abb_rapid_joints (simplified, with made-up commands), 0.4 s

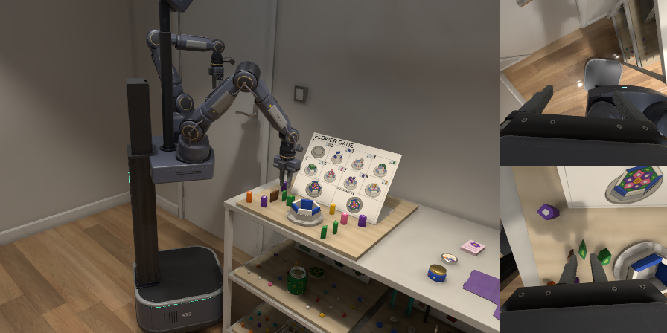R joints 31 34 7 104 -37 39 -30, 421 -378 99, 0 0 -100, 55 -83 1, 24. L joints 19 -19 21 112 -14 86 2, 270 268 400, 0 0 -100, 0 -100 0, 110. Torso joints 581. Base. Camera -240 -1796 776, 31 88 -36, 95 -31 4
T_ROB_R: MoveAbsJ [30.6,33.8,7.2,104.1,-36.8,39.1,-30.3], v10, fine, tool0;
T_ROB_R: g_MoveTo 23.6;
T_ROB_L: MoveAbsJ [18.8,-18.8,20.9,112.1,-13.6,85.8,2.0], v10, fine, tool0;
T_ROB_L: g_MoveTo 110.0;
Set_torso [581.5];
Set_base [0.0,0.0,0.0];

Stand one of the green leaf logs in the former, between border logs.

T_ROB_R: MoveAbsJ [30.6,33.8,7.3,104.4,-37.1,38.9,-29.2], v10, fine, tool0;
T_ROB_L: MoveAbsJ [18.8,-18.8,20.9,112.2,-13.6,85.7,2.0], v10, fine, tool0;
Set_base [-0.1,-0.1,0.0];
